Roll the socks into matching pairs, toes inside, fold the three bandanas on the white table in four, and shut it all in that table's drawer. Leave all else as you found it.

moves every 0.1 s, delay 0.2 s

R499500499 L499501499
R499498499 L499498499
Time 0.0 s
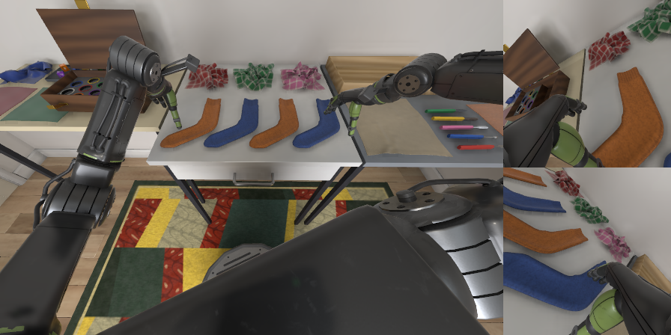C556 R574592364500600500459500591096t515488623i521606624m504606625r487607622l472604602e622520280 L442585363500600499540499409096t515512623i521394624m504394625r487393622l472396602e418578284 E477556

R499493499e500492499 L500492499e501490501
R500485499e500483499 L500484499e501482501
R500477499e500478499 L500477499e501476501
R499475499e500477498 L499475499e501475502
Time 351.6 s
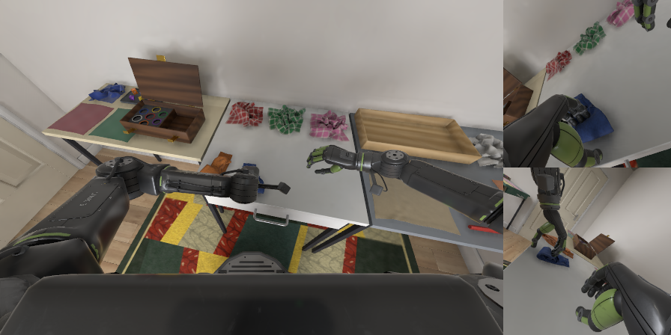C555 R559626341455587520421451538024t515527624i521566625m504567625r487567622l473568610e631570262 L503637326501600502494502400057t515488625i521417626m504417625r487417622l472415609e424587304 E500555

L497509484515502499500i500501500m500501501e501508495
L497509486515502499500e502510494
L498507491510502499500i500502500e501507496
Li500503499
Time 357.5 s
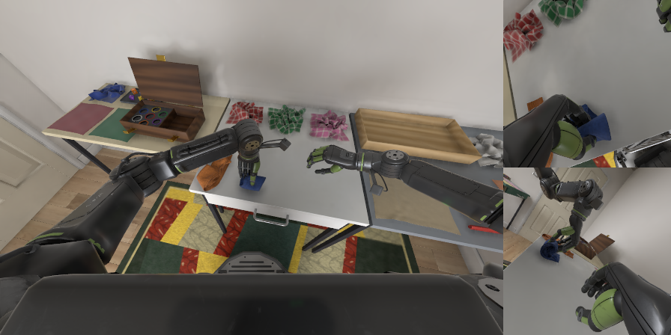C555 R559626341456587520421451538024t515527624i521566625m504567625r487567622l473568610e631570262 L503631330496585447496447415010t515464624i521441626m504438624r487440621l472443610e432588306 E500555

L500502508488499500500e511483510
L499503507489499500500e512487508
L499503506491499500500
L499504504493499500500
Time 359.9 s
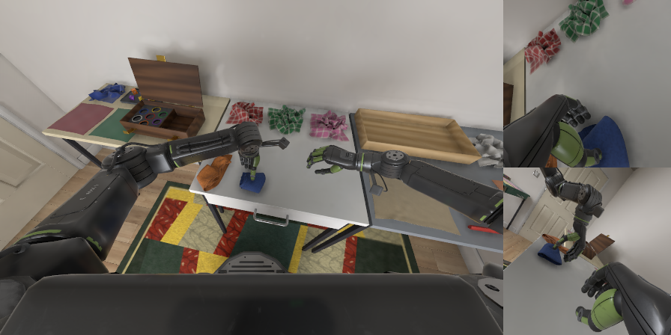C555 R559626341455587520421451538024t515527624i521566625m504567625r487567622l473568610e631570261 L503634342499595469499469405053t515487625i521420626m504420625r487419622l473417610e429582308 E500555

L499500502517500500500
L499499501516500500500
L499498500516500499500
L499498499517500499500t500499500
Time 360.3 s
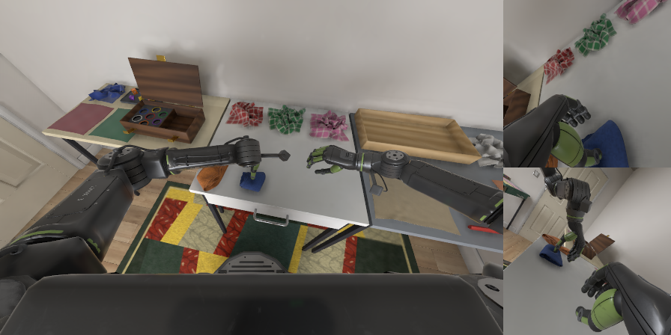C555 R559626341455587520421451538024t515527624i521566625m504567625r487567622l473568610e631570262 L504634344499600494499494400053t515487625i521420625m504420625r487419622l473417610e427582307 E500555

L499498497515500500500
L499499497510500500500
hold
hold
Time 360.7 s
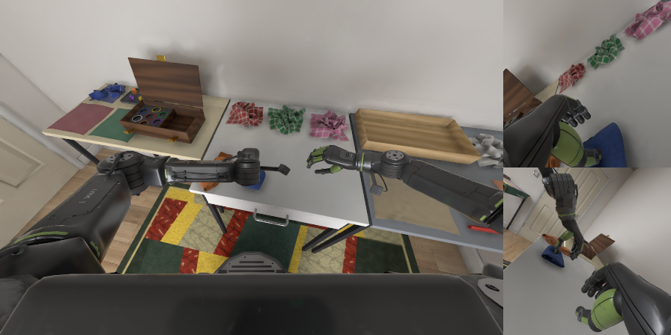C555 R559626341455587520421451538024t515527624i521566625m504567625r487567622l473568610e631570262 L504632345500598518499518402052t515487625i521420625m504420625r487419622l473417610e426585306 E500555

L499501500
Lt501499499
L499497500t500495500i500505500m500505500r500505500l500503500
L498488500498501500500t500495500e498489505
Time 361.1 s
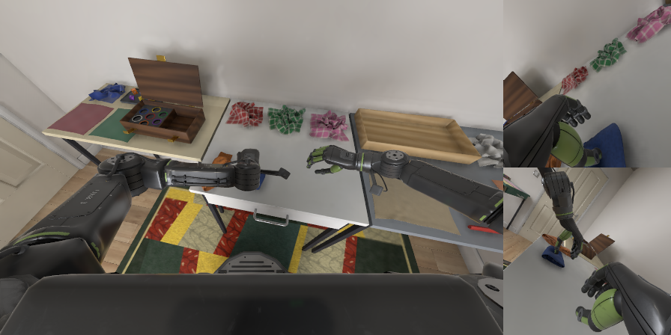C555 R559626341455587520421451538024t515527624i521566625m504567625r487567622l473568610e631570262 L504632345500598521499521402052t515487625i521420625m504420625r487419622l473417610e426585306 E500555

L496481500497501500500t500495500i500505500m500505500r500505500l500503500
L493480501497502500500t500497500i500502500m500501500r500506500l500507500
L487484501497503500500t500499500m500501500r500501500l500501500
L478487502497504500500t500497500i500503500m500501500r500505500l500507500
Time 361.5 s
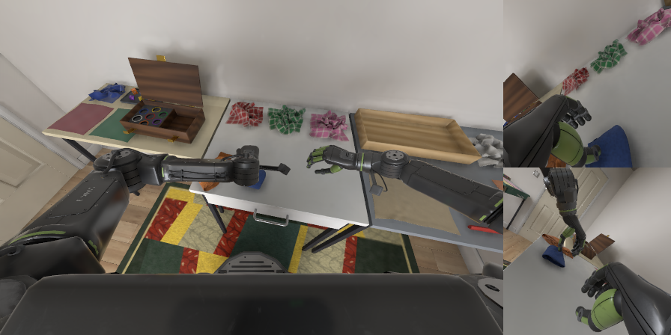C555 R559626341455587520421451538024t515527624i521566625m504567625r487567622l473568610e631570262 L503628345500598519498519402043t515482624i521424626m504424625r487424622l473420610e425582307 E500555

L469490504496505500500t500499500i500501500r500498500l500499500
L462493505496505500500e461482488
L459496505496506500500t500501500i500499500
L462499505496508500500
